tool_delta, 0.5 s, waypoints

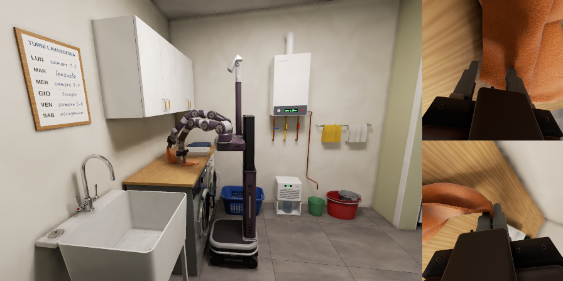R -465 445 1978, -43 78 45, -54 -62 57, 7. L -312 572 1806, -1 100 0, 76 1 65, 51. Base. Camera 1484, -1 19 98, 100 3 0

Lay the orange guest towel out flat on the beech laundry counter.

R500500500500500500498 L504500516500501500500 B500500500
